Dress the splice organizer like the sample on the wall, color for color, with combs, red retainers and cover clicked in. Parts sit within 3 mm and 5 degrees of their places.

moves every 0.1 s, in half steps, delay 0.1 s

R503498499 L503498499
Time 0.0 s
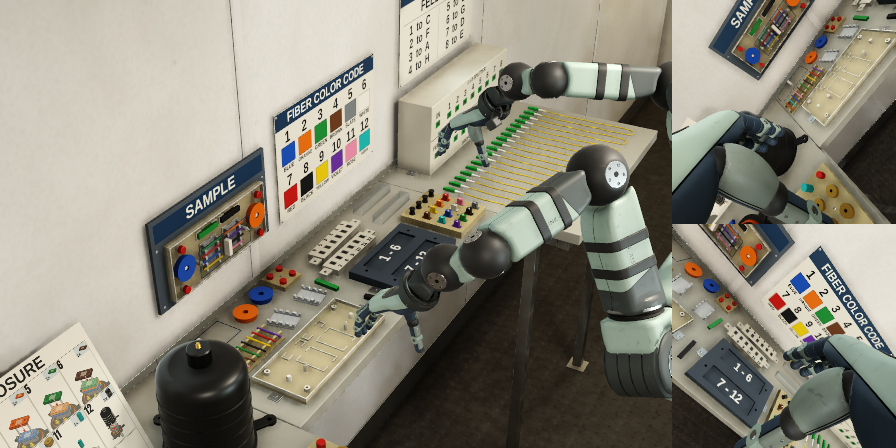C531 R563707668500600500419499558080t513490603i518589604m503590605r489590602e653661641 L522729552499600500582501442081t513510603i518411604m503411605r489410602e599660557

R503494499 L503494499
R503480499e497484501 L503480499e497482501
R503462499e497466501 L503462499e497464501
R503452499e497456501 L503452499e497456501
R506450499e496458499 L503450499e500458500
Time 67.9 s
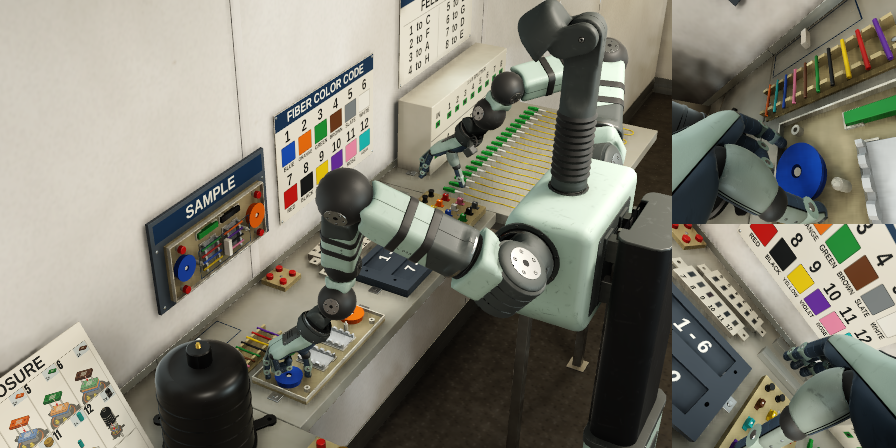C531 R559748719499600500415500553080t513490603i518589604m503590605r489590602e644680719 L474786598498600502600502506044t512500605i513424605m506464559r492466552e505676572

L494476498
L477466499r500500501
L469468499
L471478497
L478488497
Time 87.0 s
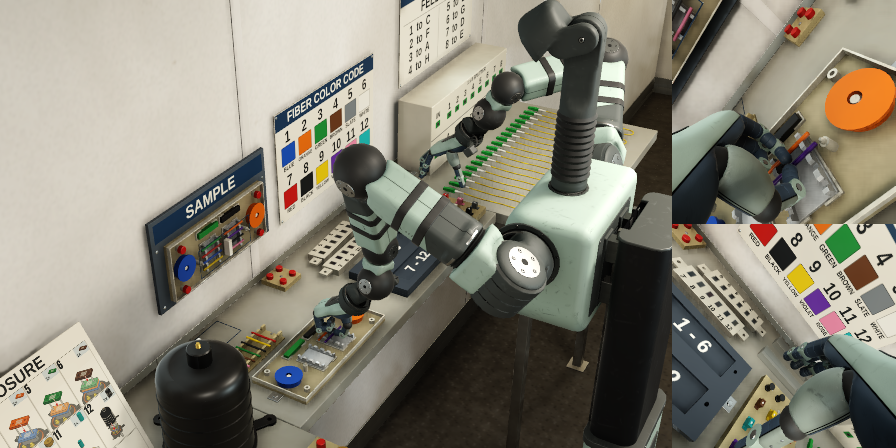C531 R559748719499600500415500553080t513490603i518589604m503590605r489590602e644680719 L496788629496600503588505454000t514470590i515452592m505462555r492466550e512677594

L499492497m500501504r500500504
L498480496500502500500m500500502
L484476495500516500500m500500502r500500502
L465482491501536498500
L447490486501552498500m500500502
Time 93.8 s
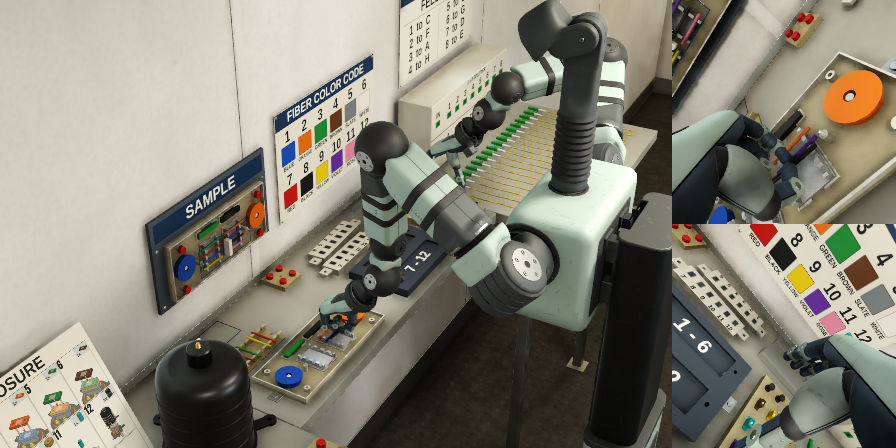C531 R559748719500600500415500553080t513490603i518589604m503590605r489590602e644680719 L499785628497600503588504453000t514467590i516454592m506463555r492465549e521670602

hold
hold
hold
hold
L498500496
hold
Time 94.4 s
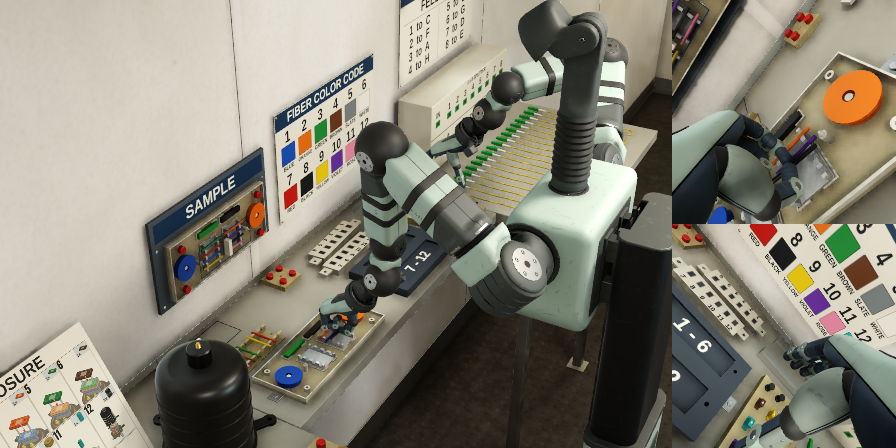C531 R559748719499600500415500553080t513490603i518589604m503590605r489590602e644680719 L499785628496600503588504452000t514467590i516454592m506463555r492465549e521670602

hold
hold
L502504497503496499500
L502510497503494499500
L502510497
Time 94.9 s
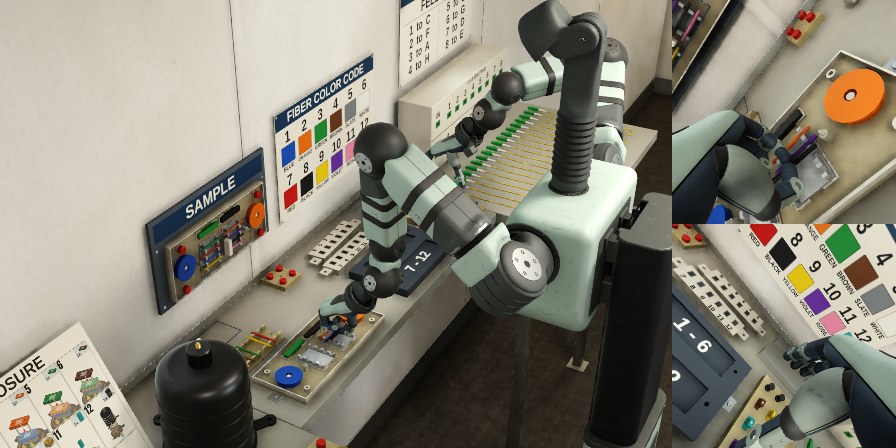C531 R559748719499600500415500553080t513490603i518589604m503590605r489590602e644680719 L499786627497600504589505455000t514467590i516454592m506463555r492465549e520672602

L502510497
L502508497
L501506498
hold
hold
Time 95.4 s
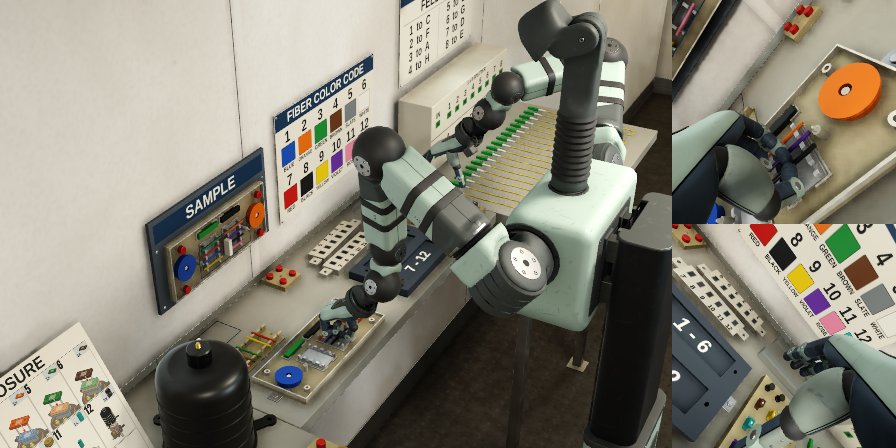C531 R559748719499600500415500553080t513490603i518589604m503590605r489590602e644680719 L499788628497600504589505455000t514467590i516454592m506463555r492465549e520674604

hold
Lt501498499i500502499
Lt500501500i500501500
Li500499500
Lt500501500
Lt500502500i500498500
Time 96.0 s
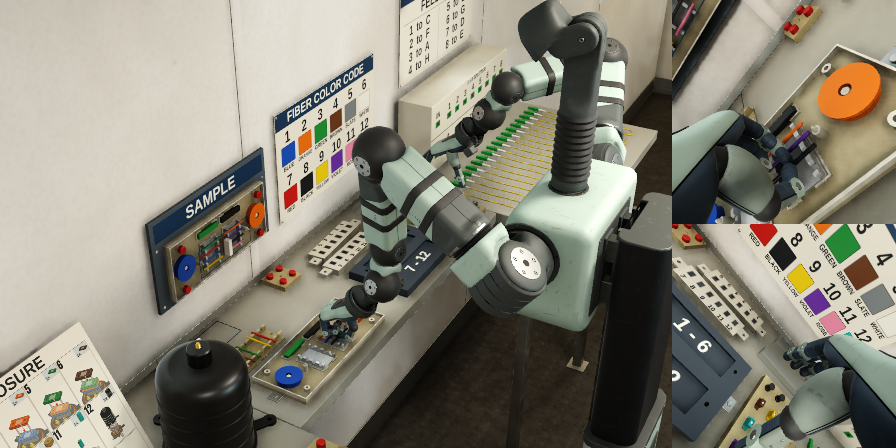C531 R559748719499600500415500553080t513490603i518589604m503590605r489590602e644680719 L499788628497600504589505455000t514468590i516454592m506463555r492465549e520673604

Li499497500m500500503r500501503
Lm500500505r500501504
Lm500500505r500501505
L501492496m500500502r500500504
L498478496502498501500m500500502
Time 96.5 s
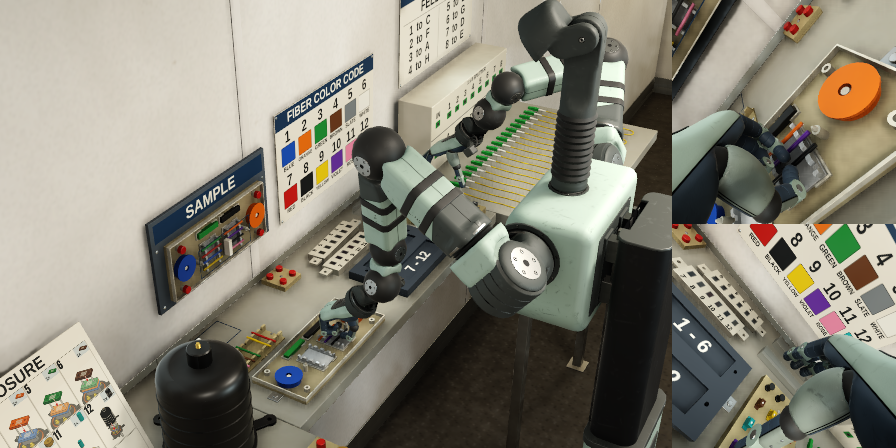C531 R559748719499600500415500553080t513490603i518589604m503590605r489590602e644680719 L499788627497600504589505455000t514470590i515451592m506464560r492466554e520673603

L484474495501486503500
L462480489499468504500
L442488486497452508500m500500502
L433494485496438509500
L432498484495432511500
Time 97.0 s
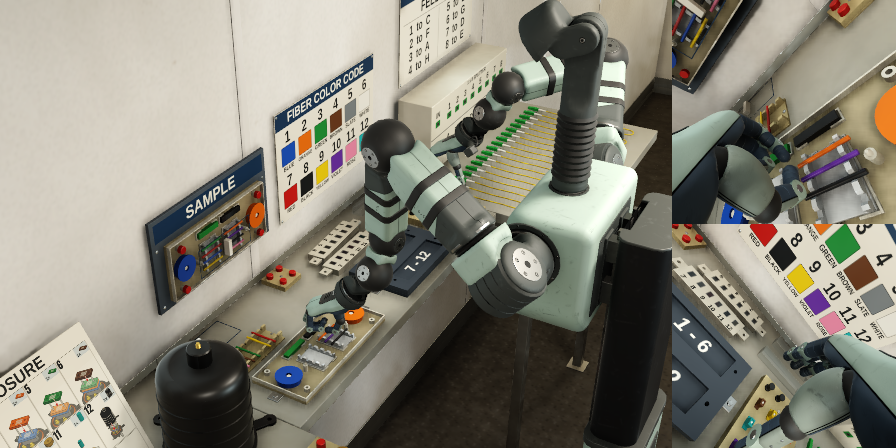C531 R559748719499600500415500553080t513490603i518589604m503590605r489590602e644680719 L488784625491600500599509487000t514470590i515451592m506464562r492466555e524672608

L436498484497430512500
L439498486497432512500e482548517
L439500486497432512500e470558509
L437502482495430511500e477566516
L434502483495430511500
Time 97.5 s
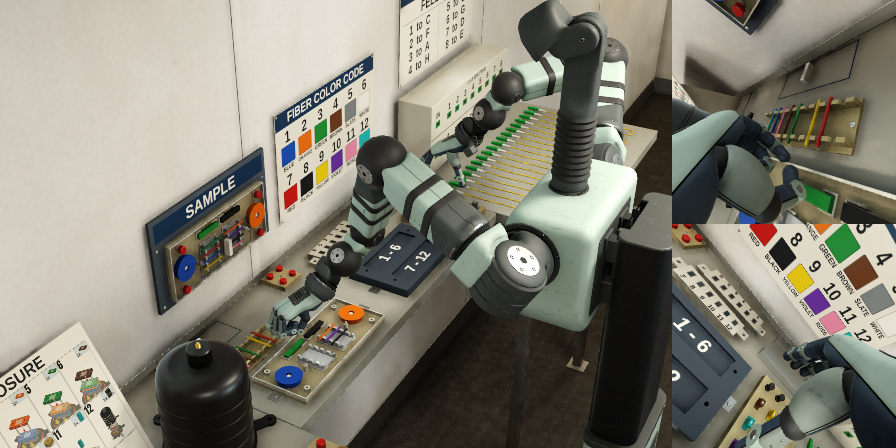C531 R559748719499600500415500553080t513490603i518589604m503590605r489590602e644680719 L470784621485598489585519549000t514470590i515451592m506464562r492466555e520685613

L436502484498436511500
L441504485498446511500
L451506487497458508500
L467510492499474504500
L483510496501486503500
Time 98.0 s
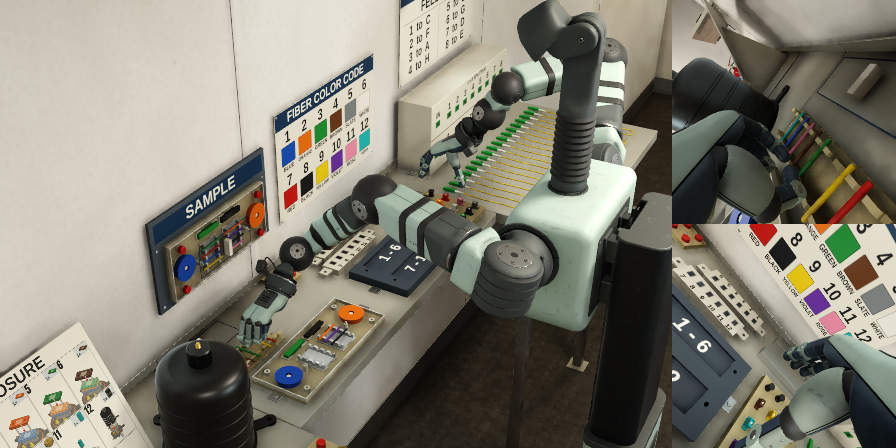C531 R559748719499600500415500553080t513490603i518589604m503590605r489590602e644680719 L455786617486597479553526581000t514470590i515451592m506464562r492466555e519707619

L494508498
L499504497
hold
hold
hold
L501504496
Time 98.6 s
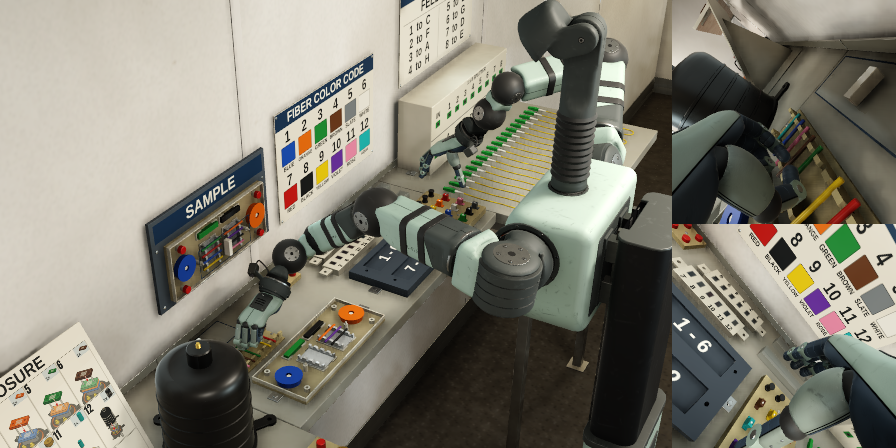C531 R559748719499600500415500553080t513490603i518589604m503590605r489590602e644680719 L454787618486597479551526582000t514470590i515451592m506464562r492466555e520711619

L501510496
L502512497
L502510497
L502506497
L502504497
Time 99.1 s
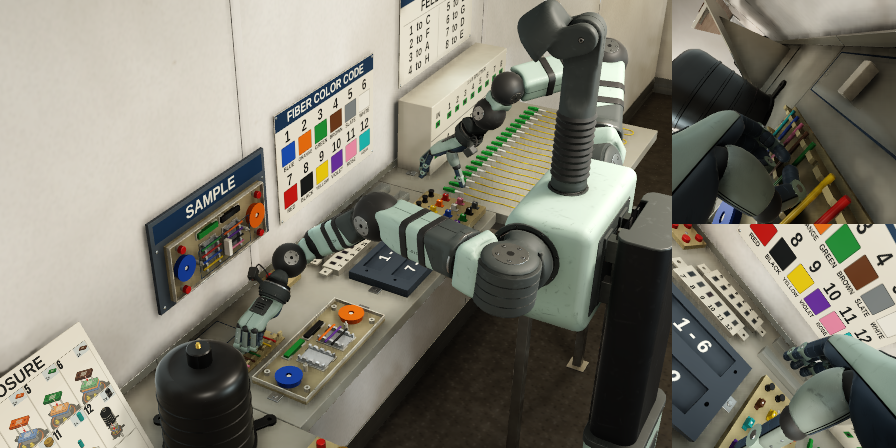C531 R559748719499600500415500553080t513490603i518589604m503590605r489590602e644680719 L454790617485597479551526582000t514469590i515451592m506464562r492466555e520714619

hold
Lt500502501
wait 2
Lt500498501i500504500
Lt500496501i501505500
Lt500496500i501505500
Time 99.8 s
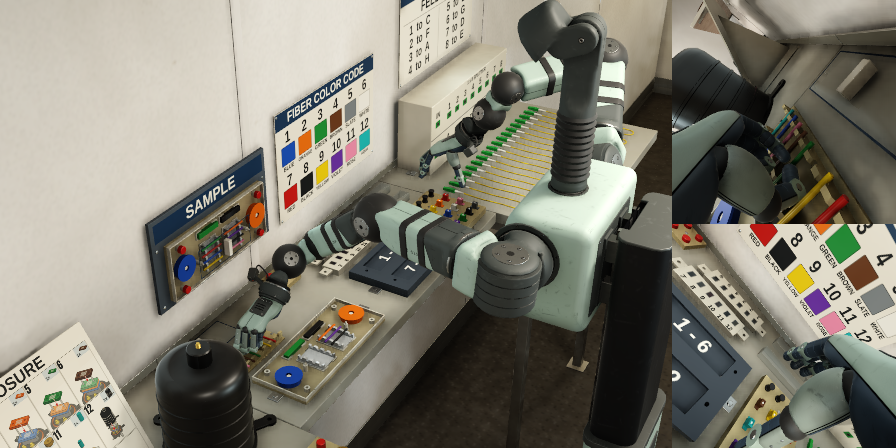C531 R559748719499600500415500553080t513490603i518589604m503590605r489590602e644680719 L454790617486597479551526582000t514468590i515452592m506464562r492466555e520714619

Lt500496500i501504500
Lt500499498i500502498
L502494494t501497497i501504497m500500498r500500498
L503486495500504500500m500500497
L506474494501512498500t501495498i501505498r500500498
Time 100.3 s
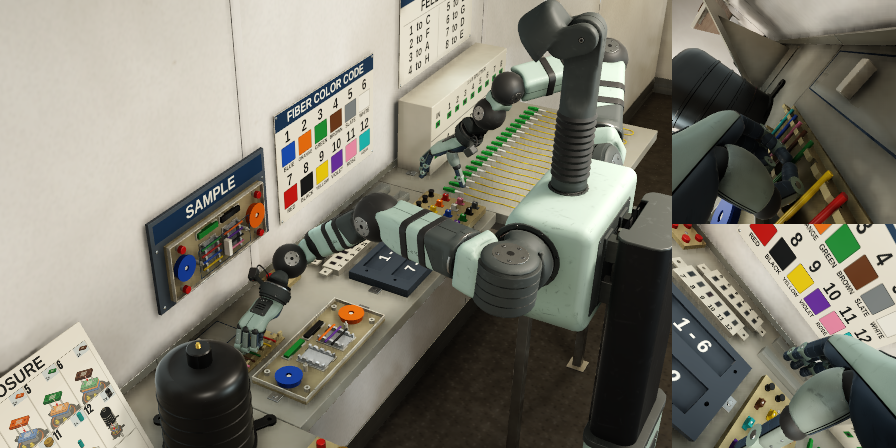C531 R559748719499600500415500553080t513490603i518589604m503590605r489590602e644680719 L454789617485597479551526582000t515467590i516455592m506464561r492466554e520712619

L515472491502528497500m500500497r500500498
L530478491504544493500
L539484495506556492500i500505497m500500497r500500498e485406457
L542490494506562492500
L542494494507564490500m500500497r500500498
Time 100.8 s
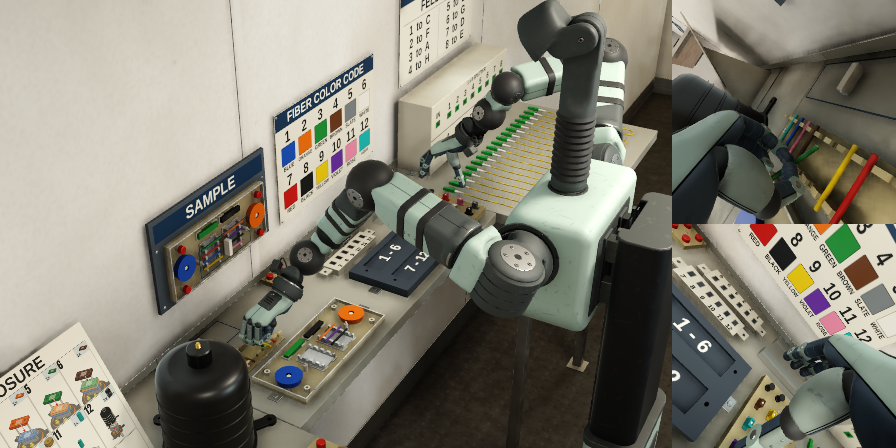C531 R560748719499600500415500553080t513490603i518589604m503590605r489590602e644680719 L461784617484598487578521558000t514467591i516455592m506464557r492466551e516688610

L540498493505566489500e500438460
L540500493505566489500e499448458
L539500492507564490500m500499499r500499498
L539498492507566490500
L539500492507566490500
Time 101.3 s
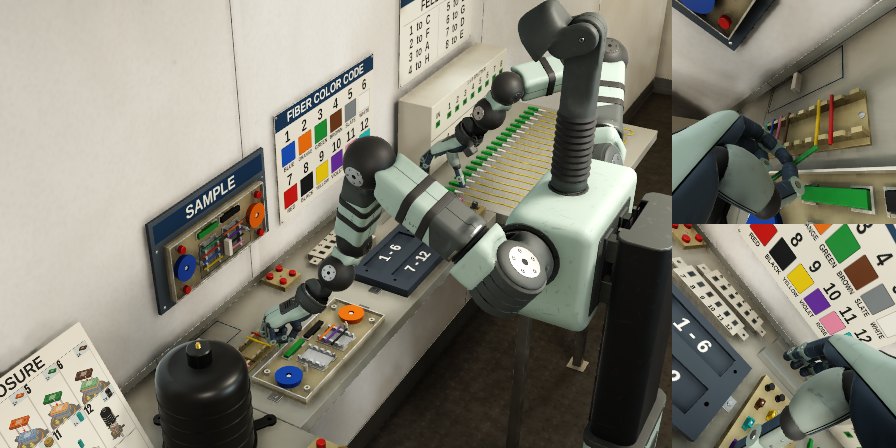C531 R559748719499600500415500553080t513490603i518589604m503590605r489590602e644680719 L472783617489599501599511502000t514467591i516455592m506463555r492465549e514674596

L539500492507562490500
L538500494506556492500
L534502496504546493500
L526506498503530495500
L517508499502518497500
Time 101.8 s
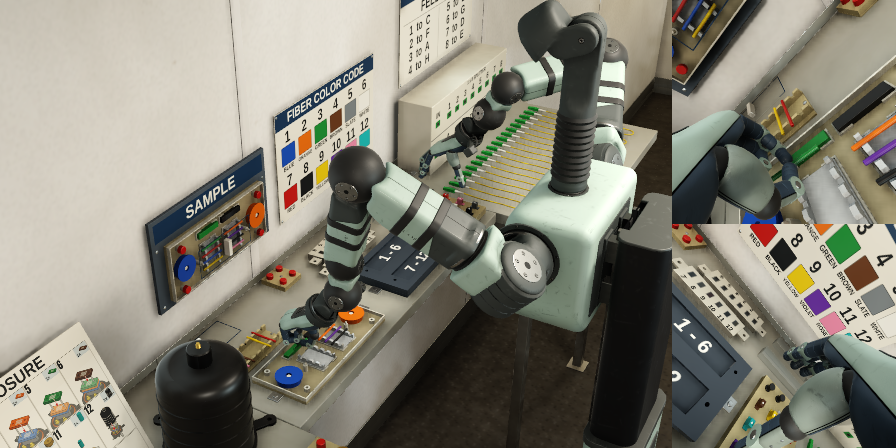C531 R559748719499600500415500553080t513490603i518589604m503590605r489590602e644680719 L482784616498600508589505455000t514467591i516455592m506463554r492465548e509671577

L507506500
L503504499
L501502498
hold
hold
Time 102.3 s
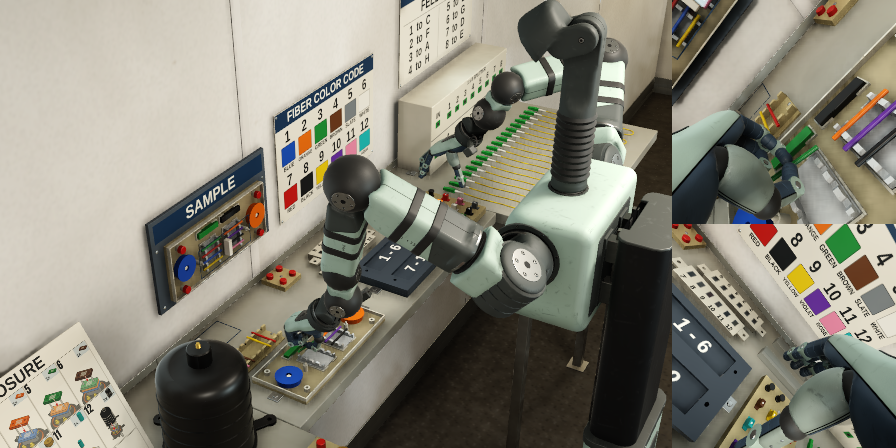C531 R559748719500600500415500553080t513490603i518589604m503590605r489590602e644680719 L483785616500600509587505450000t514467591i516455592m506463554r492465548e508672576

L501500498508502496500
L501502498514502493500
L501502496517502489500
L501500496517502489500
L499504497
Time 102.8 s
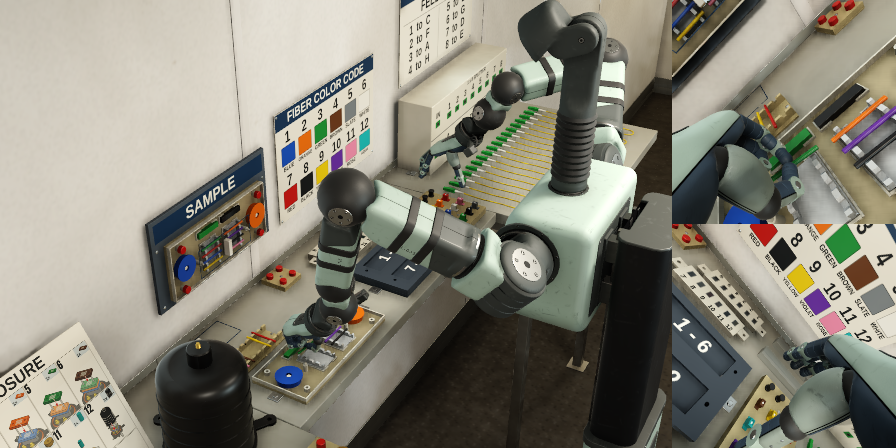C531 R559748719500600500415500553080t513490603i518589604m503590605r489590602e644680719 L483786616507598520586504449000t514467591i516455592m506463554r492465548e505675566

L501508498504500498500
L503510499
L503510499
L501508498
L501504498
